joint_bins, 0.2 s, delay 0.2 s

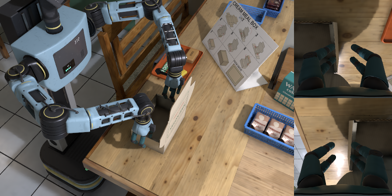R joints 98 28 -104 84 98 -80 -35, 522 -108 94, 1 0 -100, 0 100 0, 38, tips 19 -27 131, 19 27 131, -19 27 131, -19 -27 131. L joints 103 36 -111 88 101 -77 -42, 522 173 94, 0 0 -100, 0 100 0, 37, tips 19 26 131, 19 -27 130, -19 -26 130, -19 27 131. Torso joints 605. Base. Camera 850 -695 1139, -30 57 -76, 88 48 1

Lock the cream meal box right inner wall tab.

128 127 128 126 128 128 127 86 128 128 128 128 128 128 128 128 128 128 128 128 127 127 128 126 128 128 127 85 128 128 128 128 128 128 128 127 129 128 128 128 128 128 128 128
